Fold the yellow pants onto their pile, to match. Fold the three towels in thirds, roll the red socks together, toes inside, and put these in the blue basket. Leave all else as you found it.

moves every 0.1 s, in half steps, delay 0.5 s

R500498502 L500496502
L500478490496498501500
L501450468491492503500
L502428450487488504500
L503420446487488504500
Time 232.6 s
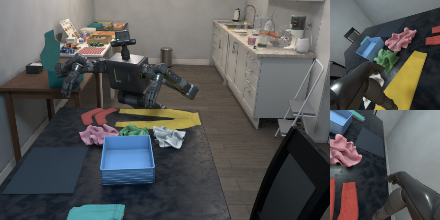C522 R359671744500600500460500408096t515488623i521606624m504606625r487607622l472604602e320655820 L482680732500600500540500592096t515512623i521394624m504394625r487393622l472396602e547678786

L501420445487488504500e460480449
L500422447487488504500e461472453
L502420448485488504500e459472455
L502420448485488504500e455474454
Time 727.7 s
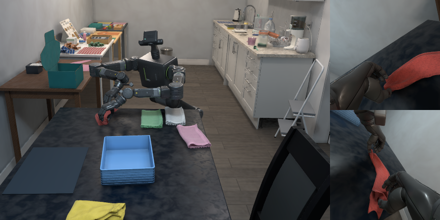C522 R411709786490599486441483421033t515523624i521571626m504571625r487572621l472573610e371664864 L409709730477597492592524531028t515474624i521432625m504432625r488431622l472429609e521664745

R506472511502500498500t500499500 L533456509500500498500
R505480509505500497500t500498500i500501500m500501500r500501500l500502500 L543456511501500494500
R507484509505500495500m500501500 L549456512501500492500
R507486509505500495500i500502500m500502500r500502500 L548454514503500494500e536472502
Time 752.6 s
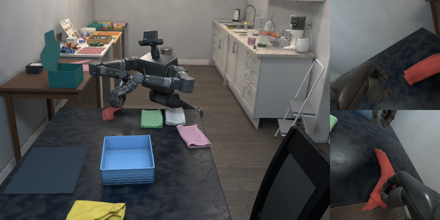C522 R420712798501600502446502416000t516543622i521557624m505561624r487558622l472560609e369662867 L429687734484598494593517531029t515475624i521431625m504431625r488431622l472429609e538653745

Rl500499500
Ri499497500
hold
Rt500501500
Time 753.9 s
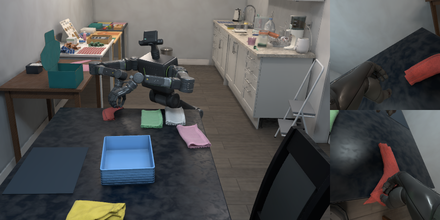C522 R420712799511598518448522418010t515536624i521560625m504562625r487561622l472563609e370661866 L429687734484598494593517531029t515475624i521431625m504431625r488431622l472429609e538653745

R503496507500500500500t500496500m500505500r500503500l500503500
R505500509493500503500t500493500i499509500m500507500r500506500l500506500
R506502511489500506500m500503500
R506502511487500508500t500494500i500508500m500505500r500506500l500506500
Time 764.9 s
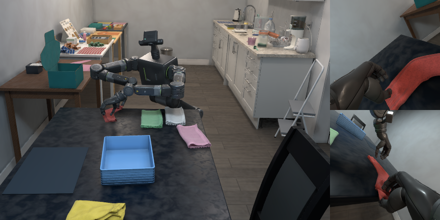C522 R423715800478591466451459423023t515529624i521565625m504568625r487564622l472566609e373667861 L411705744479598500598521501029t515475624i521431625m504431625r488431622l472429609e523662745

R497494495523500485500t500502500i500497500m500496500r500499500l500499500
R497494495523500485500i500498499m500499500r500498500l500498500
R497494495523500485500t500501500i500498500r500498500e500484502
R497496495525500484500t500503500i500497500m500496500
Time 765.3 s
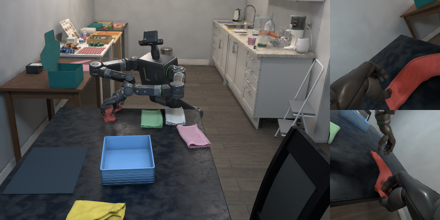C522 R423714800488597481448477418020t515530624i521564625m504566625r488563622l472565609e371663864 L411705744479598500598521501029t515475624i521431625m504431625r488431622l472429609e523662745

R497496495525500484500t500503499i500498500m500499500r500497500l500497500
R497496495525500484500t500501500i500499500m500500501r500498500l500499500
R495496495523500485500t499503500i500496500m500496500r500497500l500498500
R495496495523500485500
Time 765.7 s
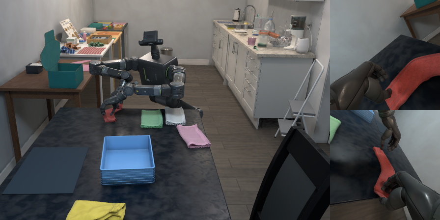C522 R422713799498600497446496416017t515532624i521562625m504564625r488561622l472563609e370660865 L411705744479598500598521501029t515475624i521431625m504431625r488431622l472429609e523662745

R497496493523500483500i500497500
R497496493525500484500t500503499m501500500r500496500l500495500
R497496493523500485500t500501500m500499500r499500500l500499500
R495496495523500485500t501502499i500498499m500500501r500496500l500496500
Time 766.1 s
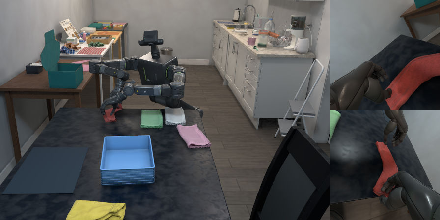C522 R422712799509599514447517417013t516534624i521560625m504562625r488559622l472561609e370658865 L411705744479598500598521501029t515475624i521431625m504431625r488431622l472429609e523662745

R495496495523500485500t501505499i500496499m500499500
R495496493523500485500t501510497i499494498m500498499l500497500e511498480
R495496493523500485500t501507498i500496499
R497496495516500490500r500499500l501498500
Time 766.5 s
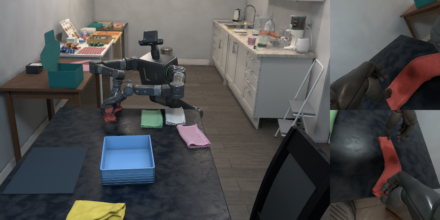C522 R421712798519593530450536421006t515537624i521557625m504558625r488556622l472558610e371658863 L411705744479598500598521501029t515475624i521431625m504431625r488431622l472429609e523662745

Rt500504499i500497499
Rt500502499i500498499r500499500
Rt500502500
Rt500501500i500498500m500500501
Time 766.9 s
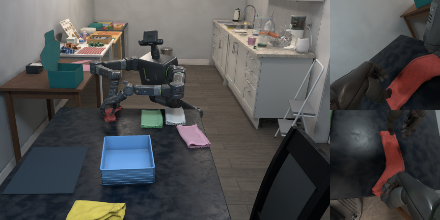C522 R421711797529585545455553429000t515541623i521554625m504557624r488553622l472555609e373658860 L411705744479598500598521501029t515475624i521431625m504431625r488431622l472429609e523662745

hold
R500498500r500499500
R497498495498500502500l500499500
R493498491496500501500
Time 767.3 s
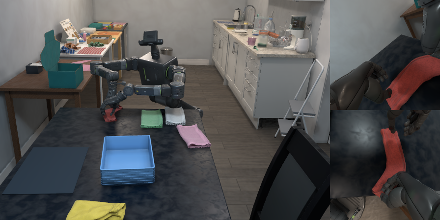C522 R420711796531581549456558431000t515541623i521555625m504556624r488552622l473553610e374658858 L411705744479598500598521501029t515475624i521431625m504431625r488431622l472429609e523662745

R491498491496500501500t500500501i500499500r500501500l499501500
R491498491496500501500t500498501i500501500r500505500l500504500
R491498491495500503500t500498501
R493498491493500505500t500497500i499503500m500501500r500505500l500505500
R497496495484500510500t500498500i500502500
R500496500477500515500t500498500i500502500m500502500r500503500l500504500
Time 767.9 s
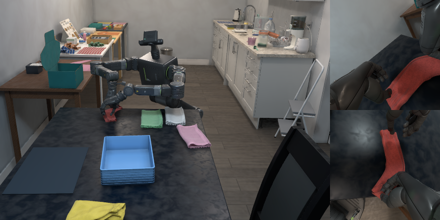C522 R420711795531582548456557431000t515540623i521554625m504556625r488551622l473553610e374658857 L411705744479598500598521501029t515475624i521431625m504431625r488431622l472429609e523662745

R501498504473500518500
R499500504473500518500t500498500i500502500m500502500r500502500l500503500
R499500504473500518500t500498500i500502500
R500498502473500518500t500497500i500503500m500502500r500502500l500502500
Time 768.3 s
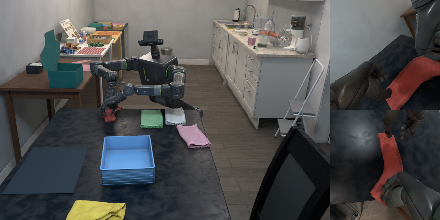C522 R418711793529584545455554429003t515538624i521555625m504556625r488556622l473557609e374658857 L411705744479598500598521501029t515475624i521431625m504431625r488431622l472429609e523662745

R502498502473500518500m500502500r500502500e494494511
R502498502473500516500t500497500i500502500m500503500r500503500l500502500
R503498505475500516500r500502500
R503498507475500516500t500498500i500502500m500502500r500502500l500502500
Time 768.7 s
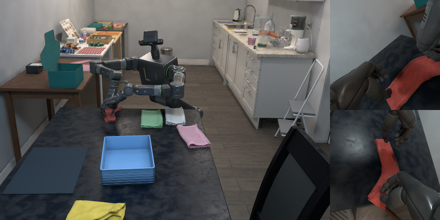C522 R417711792519593530450535421007t515536624i521557625m504558625r488559622l473561609e372657861 L411705744479598500598521501029t515475624i521431625m504431625r488431622l472429609e523662745

R505498509477500515500
R503500507477500515500t500498500i500502500m500502500r500502500l500502500
R503500507477500515500
R503500507480500513500i500501500
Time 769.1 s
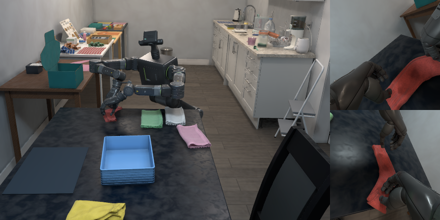C522 R417711791507599512447514416012t515533624i521560625m504560625r488561622l472563609e371656864 L411705744479598500598521501029t515475624i521431625m504431625r488431622l472429609e523662745

hold
R502498502495500503500
hold
Rt501499500
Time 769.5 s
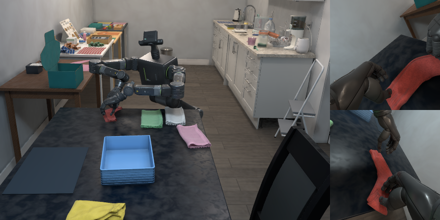C522 R417711792497600495447494416016t515531624i521562625m504563625r488563622l472565610e370658865 L411705744479598500598521501029t515475624i521431625m504431625r488431622l472429609e523662745

Rt501502500i500499500m500499500r500498500l500498500
R501498504505500495500t501503500m500499500r500495500l500495500
R505498507511500492500t501507498i500497499r500495500e500488500
R505498507516500488500t500502500i500497500m500497500r500497500l500498500
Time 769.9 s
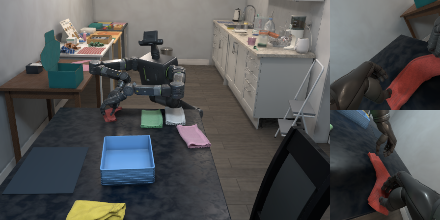C522 R417711792491599486447483417018t515530624i521563625m504564625r488564622l472566610e370659865 L411705744479598500598521501029t515475624i521431625m504431625r488431622l472429609e523662745

R507498505518500489500t500501500i500499500m500499500r500498500l500498500
R505500505518500487500t499497501i500501501l500498500
R505500507518500489500t500499500i500499500m500499500
R503498505520500487500t500502500r500497500l500498500
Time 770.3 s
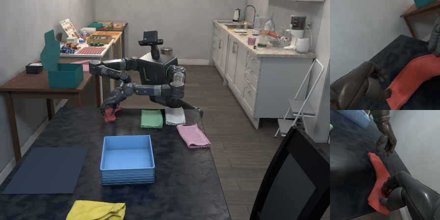C522 R418711792492599487447484416016t515532624i521563625m504563625r488562622l472564610e370659865 L411705744479598500598521501029t515475624i521431625m504431625r488431622l472429609e523662745

R502498502520500487500t500500501i500499500m500499500r500501500l500501500
R500498500523500485500t499500500r500499500l500499500
R500498500523500485500t500504499i500497500m500498500r500498500l500498500
R498498498523500485500t499500500i500499500m500499500r500502500l500502500
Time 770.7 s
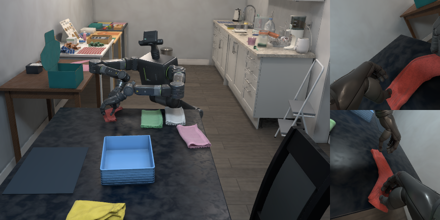C522 R419712793500600499447499415012t515534624i521561625m504562625r488559622l472560610e370657865 L411705744479598500598521501029t515475624i521431625m504431625r488431622l472429609e523662745

R498500498523500485500t500499500i500501500r500503500l501504500
R498500500523500485500i500502500r500504500
R500500500523500485500t500497500i500502500m500502500r500503500l500503500
R503498505t500496500i500503500m500503500r500504500l500503500e503496492
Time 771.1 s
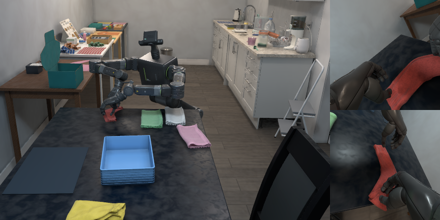C522 R420712794509599513447516417011t515534624i521560625m504561625r488558622l472560610e371657864 L411705744479598500598521501029t515475624i521431625m504431625r488431622l472429609e523662745

R506498511502500498500t500498500i500502500m500502500r500502500l500502500
R508496515493500503500t500495500i500505500m500505500r500504500l500504500
R509496518491500505500t500498500i500503500r500502500l500502500
R510496516491500507500t500494500i500507500m500508500r500505500l500505500
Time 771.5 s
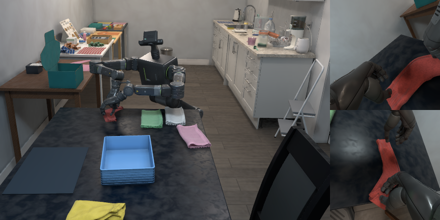C522 R420712794519594529450535421010t515535624i521560625m504560625r488560622l473562610e372657861 L411705744479598500598521501029t515475624i521431625m504431625r488431622l472429609e523662745

R510498516491500507500t500498500i500502500m500505501r500502500l500502500
R508500515486500510500t500495500i500504500m500507500r500505500l500505500
R508502515480500513500t500498500m500505500r500503500l500503500
R510502516475500516500t501496500i500504500m500507500r500504500l500505500
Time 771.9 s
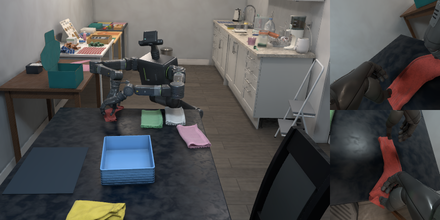C522 R421712796522592533451540422016t515531624i521563625m504562625r488563622l473565610e372657861 L411705744479598500598521501029t515475624i521431625m504431625r488431622l472429609e523662745

R510504516473500516500i500504500m500505501l500503500
R510504516473500516500t500496500i499505500m500506501r500503500l500503500
R510506516473500518500t500496500i499504500r500503500l500502500
R508506513472502520500m500503501e501506496
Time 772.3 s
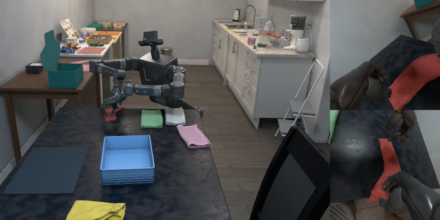C522 R422712798517595526449531420027t514527624i521568625m504569625r488567622l472569610e371656863 L411705744479598500598521501029t515475624i521431625m504431625r488431622l472429609e523662745

R504508511470500520500l500502500e505510493
R503510509468500521500m500500501r500501500e506516491
R503512507466500521500i501499500m500499500e508526485
R505512507466500521500e511528482
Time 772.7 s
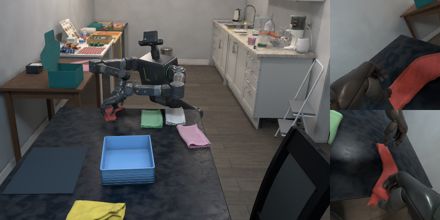C522 R423712800506599508447510416036t515523624i521573625m504575625r488571622l472574610e370657865 L411705744479598500598521501029t515475624i521431625m504431625r488431622l472429609e523662745

R505512507468500521500t500501500m500499500r500498500e514532478
R503506505475500516500r500496500l500496500e511524484
R500502500486500510500t500505500i500497500m500498500
R498500498493500505500t500503500i500496500m500496500l500498500
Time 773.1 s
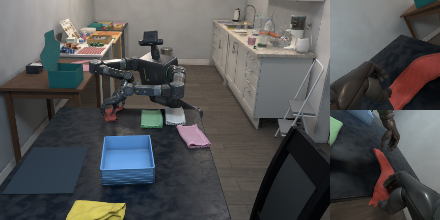C522 R424714801492599488447485417041t515520624i520575625m504577626r487574622l472576610e371659864 L411705744479598500598521501029t515475624i521431625m504431625r488431622l472429609e523662745

R496498497495502503500t500504500i500495500m500495500r500497500l500497500
R496498497495502503500t500503500i500495500m500495500
R498498498495500503500m500495500
Ri500498500m500499500r500496500l500496500
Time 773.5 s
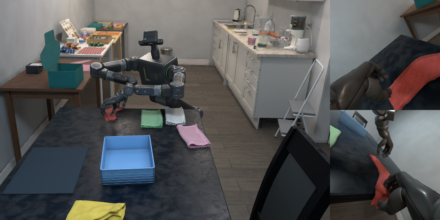C522 R424716801479592467451461422040t515521624i521575625m504576626r487572622l472576610e373664860 L411705744479598500598521501029t515475624i521431625m504431625r488431622l472429609e523662745

Rt500499500m500499500r500499500l500499500
Rt500501500i500499500m500499500r500497500l500496499
Rt500505499i500496499m500497499r500497500l500496499
Rt500499500i500499500m500499500r500501500l500500499
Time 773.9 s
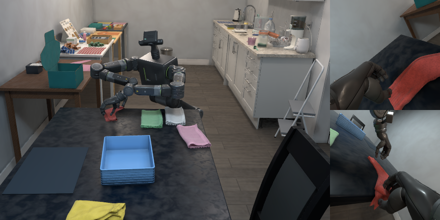C522 R424716801477590463451456424031t515525624i521570625m504572625r488569622l472571610e374665859 L411705744479598500598521501029t515475624i521431625m504431625r488431622l472429609e523662745

Rt500503499i500497499m500498499r500498500l500498500
Rt500498500i500501500m500498500r500503500l500504500
Ri500501500
Rt500498501i500502501r500503500
Rm500498500
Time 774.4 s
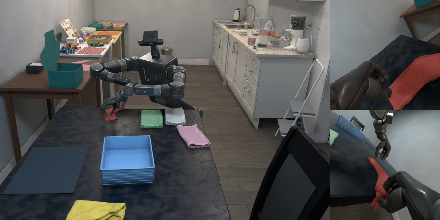C522 R424716800476589462452455425025t515528624i521566625m504569625r488564622l472566609e374665859 L411705744479598500598521501029t515475624i521431625m504431625r488431622l472429609e523662745

hold
hold
R500500502502500498500t500499500i500501500m500499500r500502500l500502500
R500498502507500495500t500498500i500502500m500501500r500503500l500503500
R500498502511500494500t500495500i500505500m500504500r500505500l500505500
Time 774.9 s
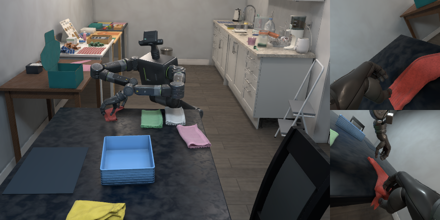C522 R424716800476589462452455425027t515526624i521567625m504568625r487567622l472570609e374665859 L411705744479598500598521501029t515475624i521431625m504431625r488431622l472429609e523662745

R500498502511500492500t500498500i500502500m500502500r500502500l500502500
R500500502511500492500t500494500i500506500m500507500r500505500l500505500
R500500502511500492500t500499500i500501500m500504500r500501500l500501500
R500500502509500495500t500493500i500507500m500509500r500507500l501506500e497488504
R500500500507500497500t500498500i500501500m500504500r500502500l501502500
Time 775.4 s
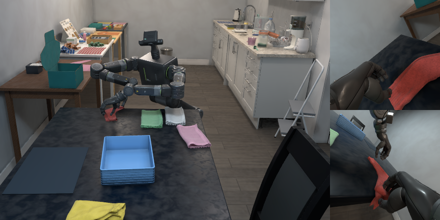C522 R424715800477590463452457424029t515525624i521568626m504569626r487569622l472571609e373665860 L411705744479598500598521501029t515475624i521431625m504431625r488431622l472429609e523662745

R500500500505500497500t500493500i500508499m500509500r500507500l500507500
R498500500t500498500i499503499m500504500r500502500l500502500
R498500500502500498500t500493500i499509499m500510500r500507500l500505500
R498500500504500499500t500497500i500503500m500505500r500502500l500502500
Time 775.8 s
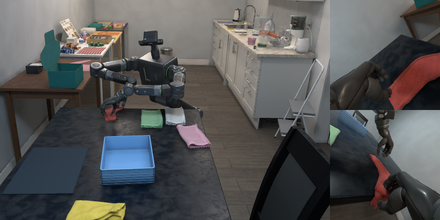C522 R424716801482594471450465421039t515520624i521574626m504574625r487574622l472576609e372664861 L411705744479598500598521501029t515475624i521431625m504431625r488431622l472429609e523662745

R500498500505500497500t500492500i500506500m500510500r500507500l500507500
Rt500497500i500501501m500504501r500503500l500502500
R501498504493500505500t500493500i500505500m500508500r500507500l501504500
R505496509482500511500t500497500i500503500m500501500r500503500l500503500
